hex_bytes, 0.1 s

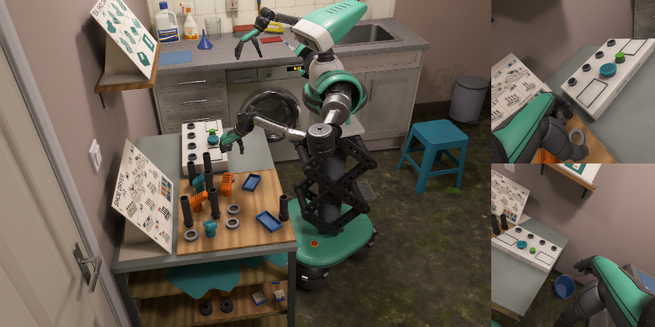R -25 758 1990, 1 98 -20, -100 -1 -10, 96, tips 15 -12 123, 21 106 124, 4 106 125, -13 107 122, -28 104 102. L -115 982 1466, 4 99 13, 98 -1 -21, 48, tips 15 -4 125, 15 -89 125, 6 -43 74, -10 -40 66, -22 -39 59. Base. Camera 1118, -3 58 81, 100 6 0

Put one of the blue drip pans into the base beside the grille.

8008008008008008000008008008008008008008008008008008008008008008007078977E48217EC75180E800800800800800800800800800800800800800800800800800800
